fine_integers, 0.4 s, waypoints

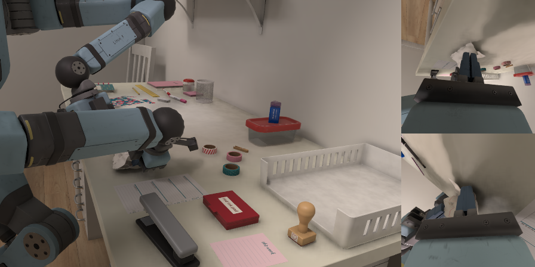R 532 161 16, -57 40 -72, 59 -42 -69, 0. L 430 158 62, 45 4 -89, 24 96 16, 1. Camera 905 -485 341, -31 90 -32, 94 34 6
53183,16063,1586,-21538,-11186,4515,0,43037,15827,6178,3798,26518,1453,141

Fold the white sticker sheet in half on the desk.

53189,16021,702,-21591,-11170,4434,20,45143,17672,6224,3217,27886,-2170,0
